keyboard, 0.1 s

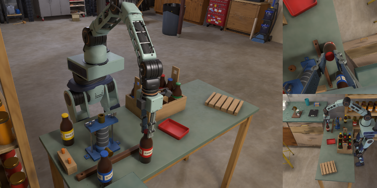R 53 613 779, 1 100 0, 61 -1 -79, 28. Base. Camera 779, 2 49 87, 100 -5 0

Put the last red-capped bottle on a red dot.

> r7 w1 x28
